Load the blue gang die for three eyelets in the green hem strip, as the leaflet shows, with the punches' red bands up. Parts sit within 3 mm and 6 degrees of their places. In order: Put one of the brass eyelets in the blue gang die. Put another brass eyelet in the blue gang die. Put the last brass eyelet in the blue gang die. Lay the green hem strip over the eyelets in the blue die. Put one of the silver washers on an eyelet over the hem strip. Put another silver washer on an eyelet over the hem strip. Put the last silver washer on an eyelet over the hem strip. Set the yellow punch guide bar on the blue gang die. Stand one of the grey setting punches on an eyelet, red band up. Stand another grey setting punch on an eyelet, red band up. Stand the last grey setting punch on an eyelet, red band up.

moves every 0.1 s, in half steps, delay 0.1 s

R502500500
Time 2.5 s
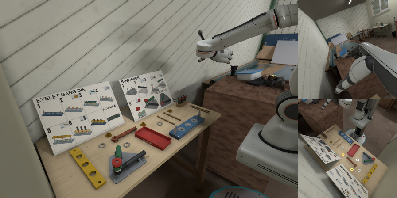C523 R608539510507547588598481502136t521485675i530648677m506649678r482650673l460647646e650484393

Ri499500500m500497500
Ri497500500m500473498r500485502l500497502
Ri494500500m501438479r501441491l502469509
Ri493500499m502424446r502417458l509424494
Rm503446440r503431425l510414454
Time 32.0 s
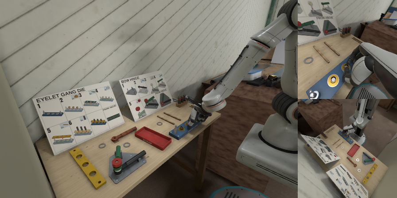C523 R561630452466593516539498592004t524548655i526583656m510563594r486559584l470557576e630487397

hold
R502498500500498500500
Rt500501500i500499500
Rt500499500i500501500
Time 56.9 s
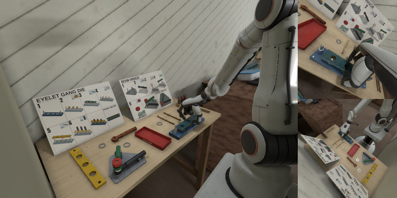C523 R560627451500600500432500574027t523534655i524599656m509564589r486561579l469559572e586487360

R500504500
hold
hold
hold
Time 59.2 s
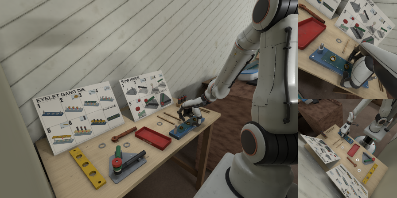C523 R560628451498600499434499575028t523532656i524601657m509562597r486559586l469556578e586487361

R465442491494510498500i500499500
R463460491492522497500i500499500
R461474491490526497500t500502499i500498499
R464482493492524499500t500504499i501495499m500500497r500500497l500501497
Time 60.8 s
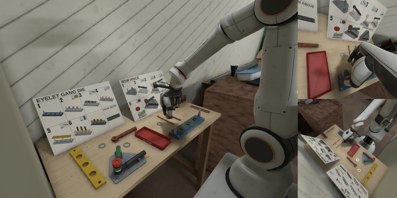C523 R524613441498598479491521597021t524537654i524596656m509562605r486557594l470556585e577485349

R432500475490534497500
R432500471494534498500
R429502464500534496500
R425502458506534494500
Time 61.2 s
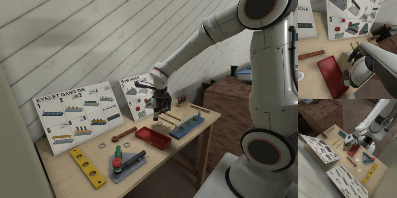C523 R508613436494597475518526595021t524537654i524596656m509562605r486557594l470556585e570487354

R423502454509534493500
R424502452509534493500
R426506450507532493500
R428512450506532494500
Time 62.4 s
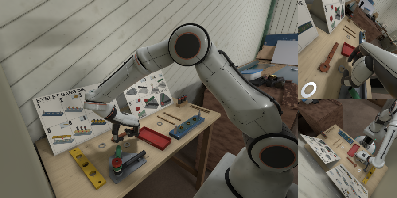C523 R470629413501600500583499556021t524537654i524596656m509562605r486557594l470556585e527509359

R502516498502508500500
R502502500
hold
hold
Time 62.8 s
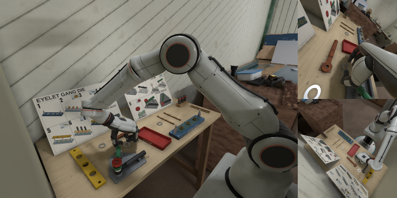C523 R470633412502600502587497549021t524537654i524596656m509562605r486557594l470556585e523513360

hold
hold
R504498500
hold
R504498500
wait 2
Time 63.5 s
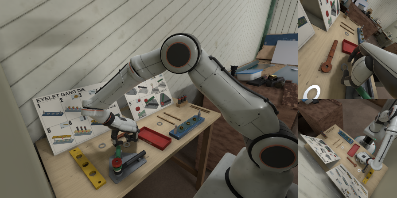C523 R470633412502600502587498550021t524537654i524596656m509562605r486557594l470556585e524513360

R502506502
R502516502500498500500
R502522500
R502520500t500503500i500497500
R502510500t501505500i501495500
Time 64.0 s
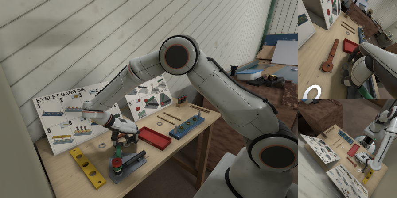C523 R470637413502600501586498550021t524537654i524596656m509562605r486557594l470556585e522514360

R502502500500502502500
Ri500495500
Rt500498500i500499500
Rt500500499i500497499m500500498r500500498l500500498
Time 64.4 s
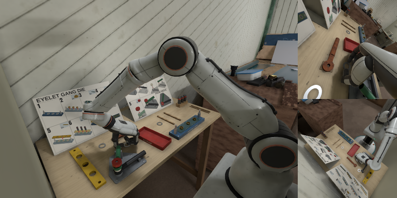C523 R470638413501600502587498549015t524541655i525592656m509562605r486557594l470556585e522515360

Rt500503498i501496498m500499495r500500496l501500496
Rt500506498i501494498r500500496
Rm500500495r500500496l501501496
Rm500500495r500500496l501501496
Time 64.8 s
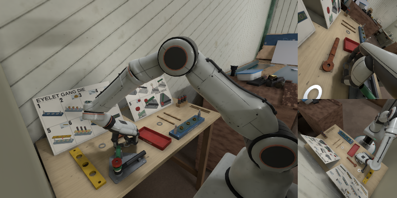C523 R470638413501600501587498549015t524540654i525591656m509561601r486557590l470556582e522515360

Rr500500496
R502498500m500500496r500501496l500501497
R504488500t501504499i501496499m500500496r500501496l500501497
R504476500t500502499i500497499m500501496l500501497
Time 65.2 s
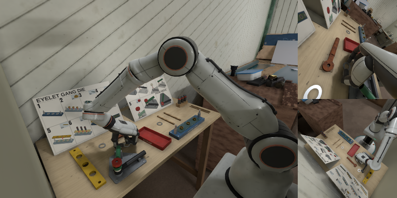C523 R470638413501600501587498549015t524540654i525591656m509561596r486557586l470557577e522515360

R502458500m500502498r499502498
R502444500m500501501r499502500l500500501
R504422500t500503499
R514410503
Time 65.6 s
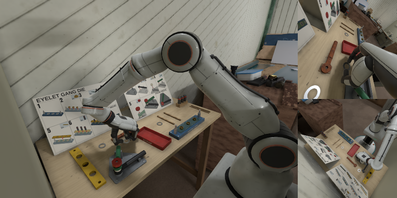C523 R470630413501600502587498550016t524539654i524591656m509563592r486559583l470558575e525511359

R539420517500506498500t501504499l501500500
R568450531498512498500i501496499m500501499r500501498l501501499
R589476541498516498500t501505499m500501497r500501497l500501498
R599490544500516500500i501495498r500501497l500501498
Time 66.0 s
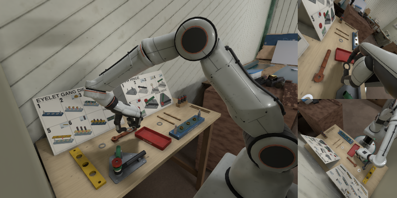C523 R477614416501600501589498546016t525540654i524591656m509563593r486560583l469558576e534503359

R603500540500516498500t500506498i501494497m500501497l500501498
R603500538500516498500r500501498
R603500536502516498500t500507498i501493498
R606498534502516498500
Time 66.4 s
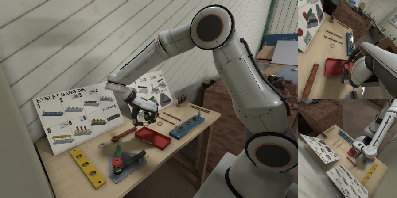C523 R498613425501600500594499535017t525540655i525591656m509564590r486561580l469560573e545497361

R604498532500516498500
R604500530500514498500
R604500526500514496500
R606500525500514496500
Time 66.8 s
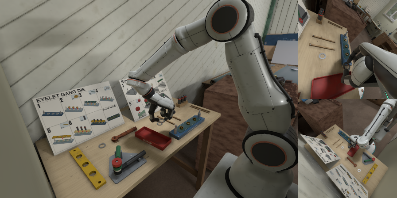C523 R521613432500600500597500525016t524540655i525591657m509564589r486561580l469560573e556493362

R604502524502514498500
R599510522502514498500
R573536514500510496500
R540562507
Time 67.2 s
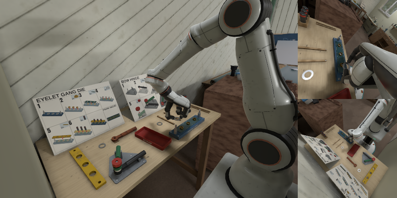C523 R543614438500600500599500515016t524540655i525591657m509564589r486561580l469560573e564490362

R516564501
R504544500502502498500
R502522498
hold
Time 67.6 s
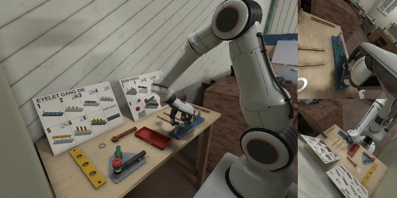C523 R548626439502600500599498512016t524540655i525591657m509564589r486561580l469560573e561493368

Rt500505498i501494497
Rt500503499i501496498
Rm500499502r500499502l501499502
Rm500499504r500499503
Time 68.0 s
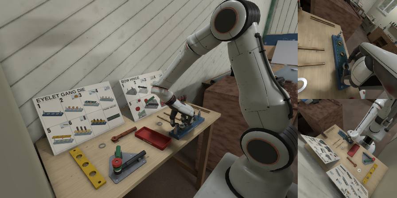C523 R548627439502600500599498512017t524540655i525591657m509564589r486561580l469560573e561493368

Rm500499504r500499503l501498503
R500500498r500499502
hold
hold
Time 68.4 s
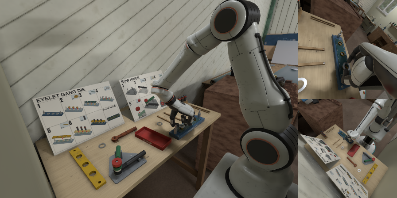C523 R548627439502600500599498512016t524540655i525591657m509563594r486559583l469558576e561493368

hold
R502504500
R502506498
R500504498
hold
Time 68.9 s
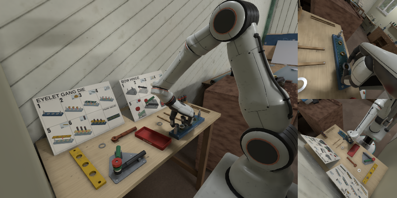C523 R548628438502600500599498512016t524540655i525591657m509563594r486559584l469557576e560494369

hold
hold
R502504498
R504508498
R504512498
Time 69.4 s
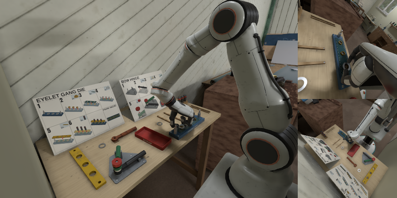C523 R548629438502600500599498512016t524540655i525591657m509563594r486559584l469557576e560494369

R502510500
R500506500
hold
hold
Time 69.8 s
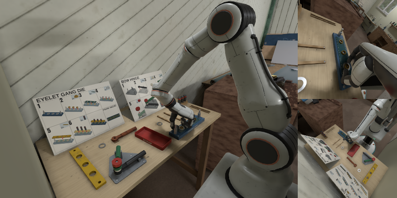C523 R548631438502600500599498512016t524540655i525591657m509563594r486559584l469557576e559495370

hold
R502498498500498500500t500502499i500497499m500500501
Rt500501500i500499500
R500498500500498500500t500499500i500501500m500500499
Ri500502500m500500499
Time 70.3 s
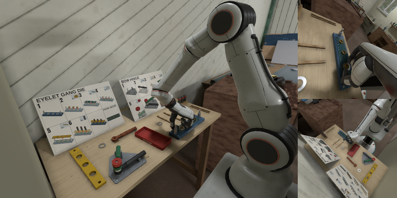C523 R548631438502600500599498513016t524539655i525591657m509563594r486559584l469557576e559495370

Rt500497500i500503500
R502496498t500498500i500503500m500499505r500499503l500499502
R502484498i499504500m500499508r500501505l500498506
R498466498500502500500m500500508r500500505
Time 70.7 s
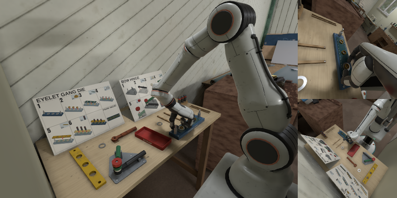C523 R548631438502600500599498514020t524537655i525594657m509563595r486559584l469557576e559494370

R478448496502502500500m500500506r499501504l501499505
R456442493504502500500m500500504r499500503
R429450486508500501500r500500503l501500502
R411470485508500503500r500499502
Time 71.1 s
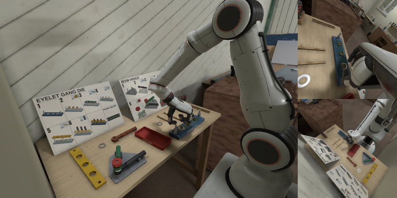C523 R543621438502600502599498512021t524537655i524597657m509562604r485559590l470555583e561492365

R399486484508500503500m500500501l500500501
R395496484508500501500r500499501
R395502482508500503500r500499501
R397504480508500503500r500499501
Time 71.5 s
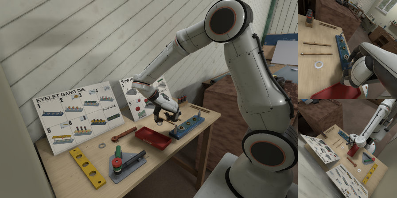C523 R522617435502600509599497512021t524537655i524597657m509562605r486558593l469555584e553495364

R399504480508498503500
R397502478508498505500
R400502476508500505500
R400504476508500505500
